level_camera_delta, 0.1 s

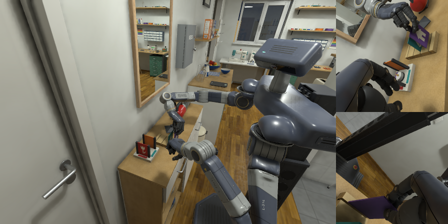R 75 596 787, -14 91 -38, 88 -6 -46, 0, tips 15 39 124, 24 52 126, 6 54 125, -10 40 63, -21 39 56. L 43 546 542, -36 92 16, 25 26 -93, 16, tips 15 -31 124, 24 -62 125, 6 -62 125, -10 -40 66, -22 -39 59. Base. Camera 712, 2 49 87, 100 -3 0

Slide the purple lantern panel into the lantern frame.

R500485493502515493500t501509497i499494498m500496498r500500498l500501499 Lt500500500i500500500m500500500r500500500l500500500 B500500500
